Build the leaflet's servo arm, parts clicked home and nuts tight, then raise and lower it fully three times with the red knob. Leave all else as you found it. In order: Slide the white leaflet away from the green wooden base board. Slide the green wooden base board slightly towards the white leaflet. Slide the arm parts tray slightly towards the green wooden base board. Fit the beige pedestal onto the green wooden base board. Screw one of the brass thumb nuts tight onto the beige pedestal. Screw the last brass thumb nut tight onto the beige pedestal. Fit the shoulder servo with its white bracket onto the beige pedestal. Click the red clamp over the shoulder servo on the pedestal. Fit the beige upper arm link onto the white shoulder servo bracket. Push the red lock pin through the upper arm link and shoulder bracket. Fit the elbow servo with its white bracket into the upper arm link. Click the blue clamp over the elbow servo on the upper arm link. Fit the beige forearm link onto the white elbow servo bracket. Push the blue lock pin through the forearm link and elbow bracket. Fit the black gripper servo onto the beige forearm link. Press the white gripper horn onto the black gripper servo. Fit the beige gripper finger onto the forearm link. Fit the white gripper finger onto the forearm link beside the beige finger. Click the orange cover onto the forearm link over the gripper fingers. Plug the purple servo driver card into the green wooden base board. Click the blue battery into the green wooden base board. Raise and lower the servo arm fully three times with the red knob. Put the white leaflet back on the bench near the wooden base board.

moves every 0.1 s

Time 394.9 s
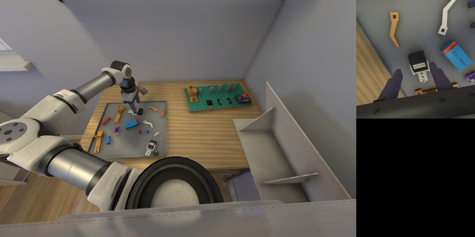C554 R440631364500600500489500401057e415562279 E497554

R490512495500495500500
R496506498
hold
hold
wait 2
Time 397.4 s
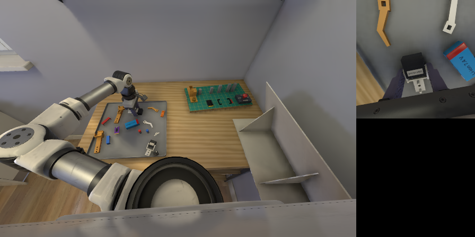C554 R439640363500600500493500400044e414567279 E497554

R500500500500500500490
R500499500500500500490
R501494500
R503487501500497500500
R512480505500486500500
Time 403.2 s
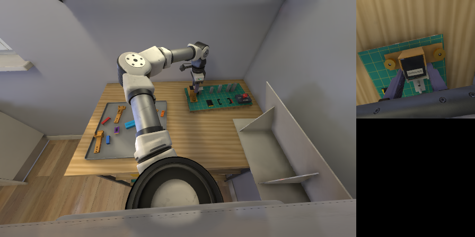C554 R527626398500600500485500599044e468552332 E497554

hold
hold
R500498500499500500518
hold
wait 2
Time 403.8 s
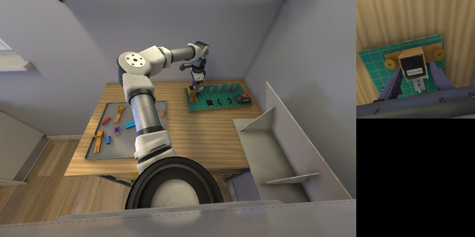C554 R527626398500600499485501599062e468552332 E497554

hold
hold
R500497499
R500490499
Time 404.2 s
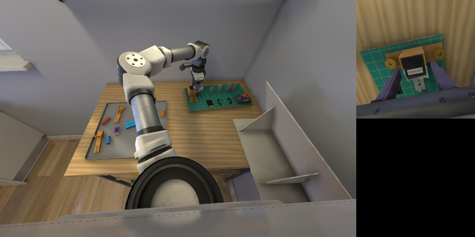C554 R527625398500600499485501599062e468552332 E497554

R496482498500501500500
R487475495500502500500
R472475489500504500500
R455482482500507499500
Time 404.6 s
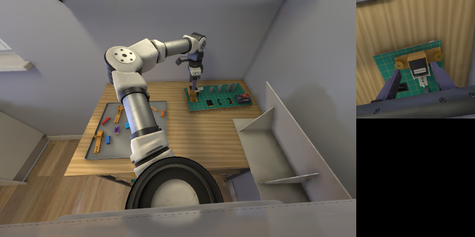C554 R519616395500600499489501599062e463547329 E497554

R443492477500509499500
R438499475500509500500
R437504475500509501500
R438507475500510500500
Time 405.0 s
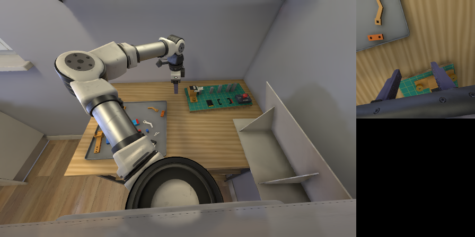C554 R494615385501600500502500600062e444543315 E497554

R438508475499510500500
R438508475499510500500
R438508475499509500500
R438508474500509500500e469508458
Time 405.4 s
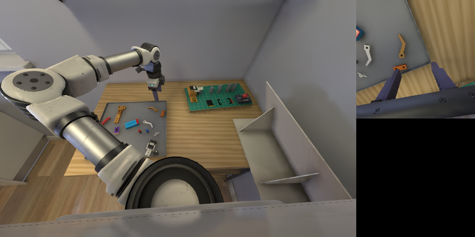C554 R469618374501600499516500599062e429544299 E497554

R438508474500509501500
R438508475500510501500
R438508475499510500500
R438508475499509500500
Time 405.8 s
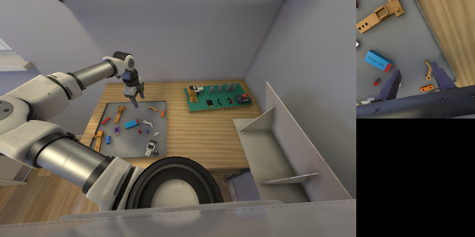C554 R444621364501600499529500596062e419547282 E497554

R438508474500509500500
R438508474500509500500
R438509475500509501500
R440511475500509501500
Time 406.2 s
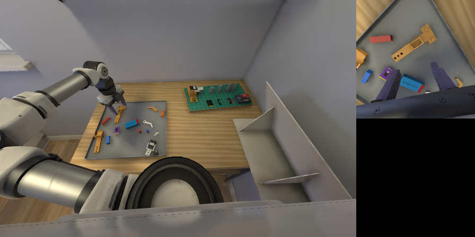C554 R419625354501600500541500591062e414551267 E497554

R445514477500509500500
R452516480500508500500
R463517485500506500500
R476517490
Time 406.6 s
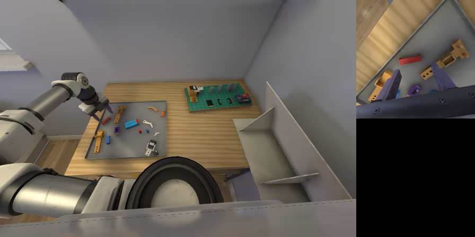C554 R402631346502600500550499587062e411556259 E497554

R488513495500502501500
hold
R499501500
hold
hold
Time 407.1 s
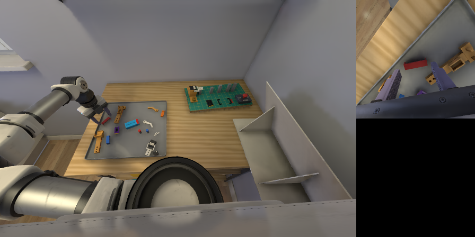C554 R400634345501600500551500586062e411558258 E497554

R500506501
R500512501
R500516500
R500514500
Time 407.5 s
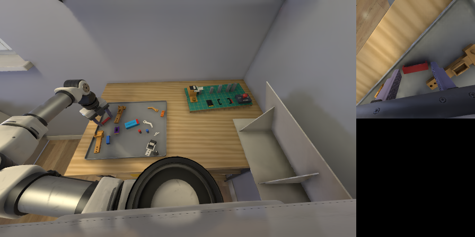C554 R400639346501600500551500586062e411560259 E497554

R500509500
hold
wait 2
R501500500500500500460
R500500500500500500460
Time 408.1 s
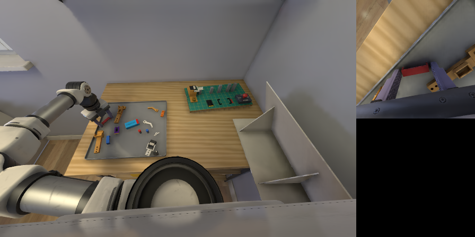C554 R400640346501600500551500586062e411561259 E497554

R500500500500500500460
R500500500500500500460
R500500500500500500490
R500500500500500500490
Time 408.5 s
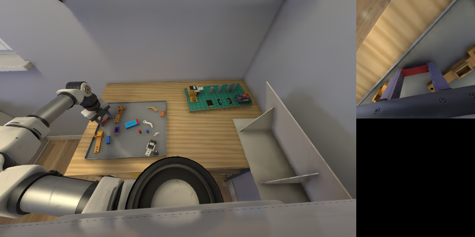C554 R400640346501600500551500586050e411561259 E497554

R500497500500500500490
R500490500
R504482502
R511476504500498500500
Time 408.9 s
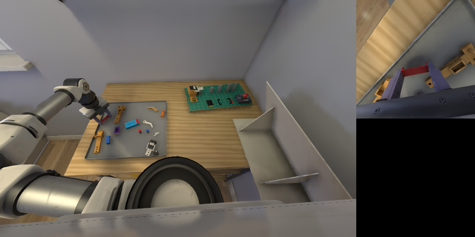C554 R401635346501600500551500586050e411559259 E497554

R525474510500496500500
R541475518500494500500e504488514
R553481523499492500500e506487522
R558485525499491499500e507489527
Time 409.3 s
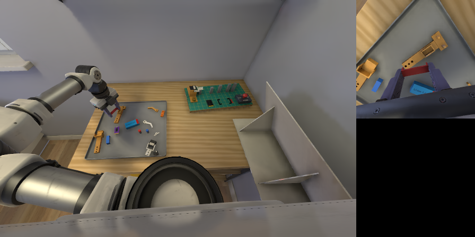C554 R418626353500600499542501591050e413553264 E497554

R559488525500490499500
R559491525500490500500
R559492525500491500500
R560492526500491500500
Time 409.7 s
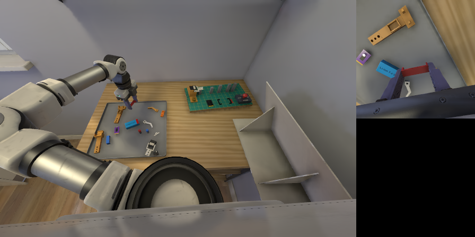C554 R442622363501600499530501595050e417549277 E497554

R559492526501491500500
R560492525501491500500
R560492525500490499500
R559492525500490499500
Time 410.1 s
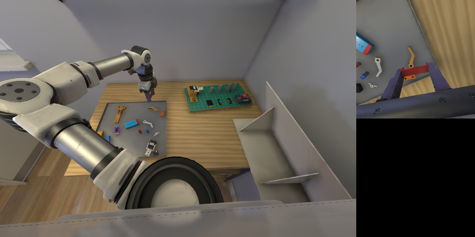C554 R466619374501600499516501599050e425546293 E497554

R559492525500491500500
R560492525500491500500
R560492525501491500500
R559493525501490500500
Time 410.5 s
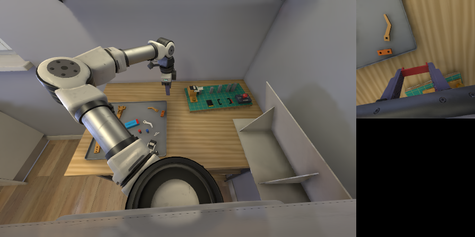C554 R490616384500600499504501600050e438544309 E497554

R559494525501490500500
R559496525500491499500
R554501523500492499500
R546506519500493500500
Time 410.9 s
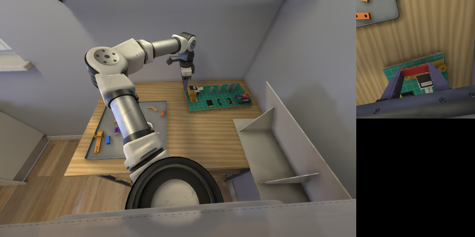C554 R512615394501600499491501600050e455545323 E497554

R534511514501494500500
R521514509
R509512504
R502506501
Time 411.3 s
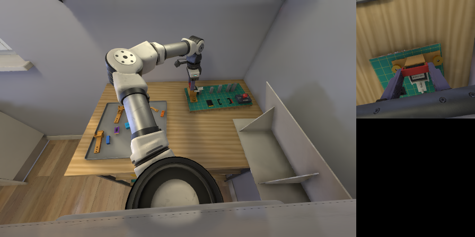C554 R520620397501600499487501599050e463548329 E497554

R501501500500500500500
R500500500
hold
R499501500500499500500
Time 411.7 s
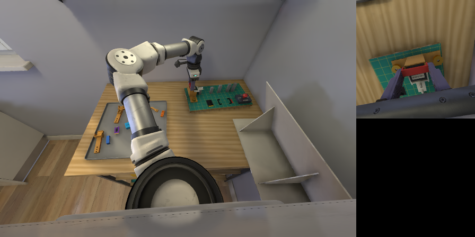C554 R520620397501600499486501599050e463548329 E497554

R500502500
R500502500
R500503500
R500503500
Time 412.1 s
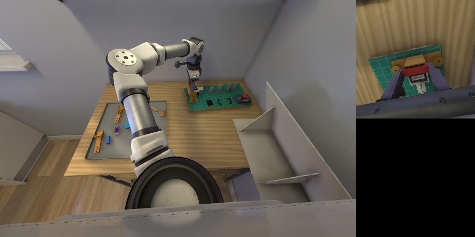C554 R520621397501600499486501599050e463548329 E497554

R500504500
R500504500
R500505500
R500506500
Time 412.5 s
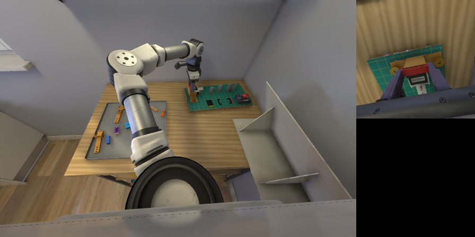C554 R520623397501600499486501599050e463549329 E497554

R500506500
R499504500
R499503500
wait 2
R500507500
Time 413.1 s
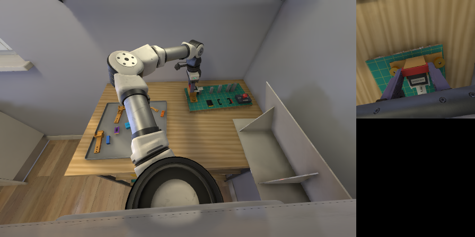C554 R520624397501600500486501599050e463550330 E497554

R500511500
R500514500
R500515500
R500515500
R500514500
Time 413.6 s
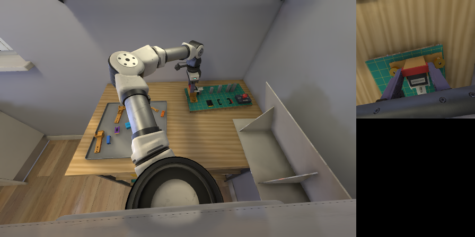C554 R520624398501600500486500599050e463550331 E497554

R500509500
R500503500
R500500500
R500499500
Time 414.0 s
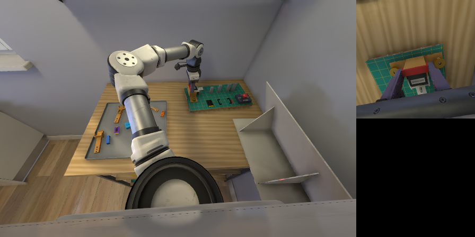C554 R520624397501600499486501599050e463550330 E497554

R500498500
hold
hold
R500498500500500500510
R500498500500500500509
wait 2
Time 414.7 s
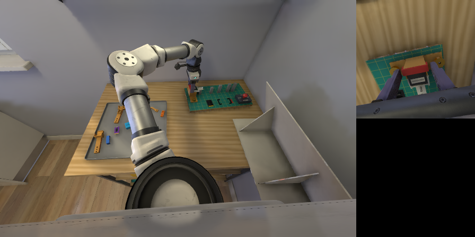C554 R520623397501600499486501599060e463550330 E497554

hold
hold
R500497500
R500491500
R495483497500501500500e495495496
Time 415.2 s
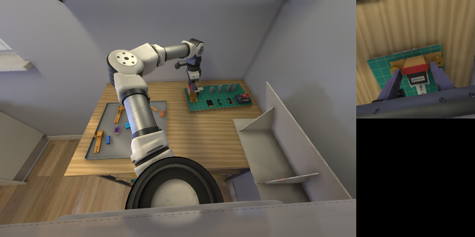C554 R520622397501600499486501599059e463549329 E497554

R487479492500503500500
R472480485500508500500
R456485478500512500500
R445492472500515500500e453495467
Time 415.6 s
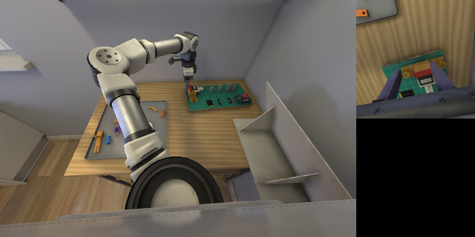C554 R510614391500600500495500600059e453544322 E497554

R442498470500516500500e449509464
R441502470499516500500e452512462
R441504470499516500500e458509460
R441504471499516500500
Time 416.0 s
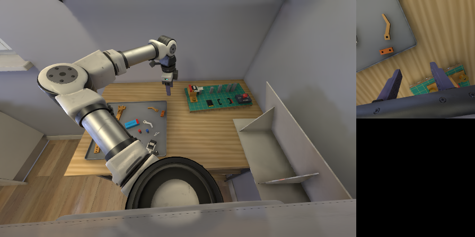C554 R486614379501600500518500598059e434547306 E497554

R442505470500516500500
R442504470500516500500
R441504470500516501500
R441504470499516501500
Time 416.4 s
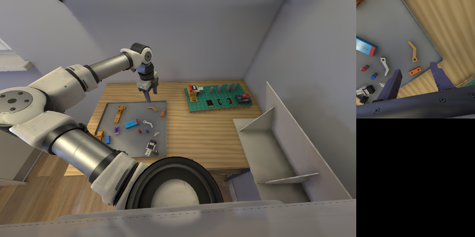C554 R462615367501600500540499592059e421549288 E497554

R442505470499516500500
R442504470499516500500
R441504470500516500500
R441504470500516500500
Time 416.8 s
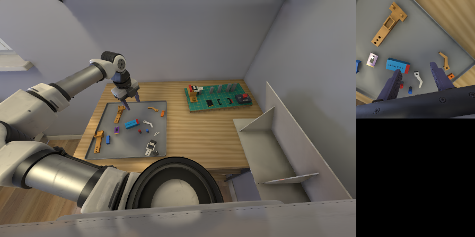C554 R439617355501600500560500580059e414552269 E497554

R442504470499516500500
R442504470499517501500e494510464
R442504470500517501500e495512465
R441504469500516500500
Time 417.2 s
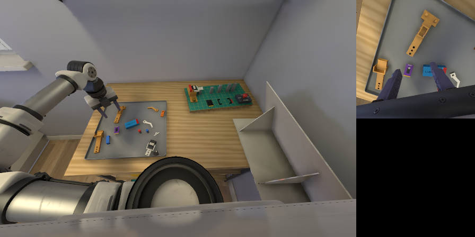C554 R415619343501600500577500564059e411556253 E497554

R442504469500516500500
R442505470500516500500
R442504470500516500500
R442505470499516501500
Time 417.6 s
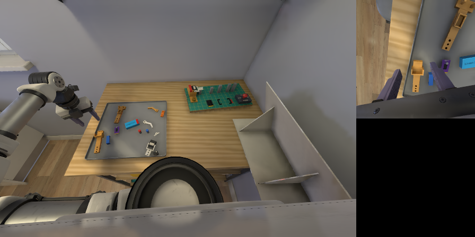C554 R391621330501600500589499546059e411560243 E497554

R443508470499516501500
R448511473500515500500
R455514477500513500500
R466515483500510501500
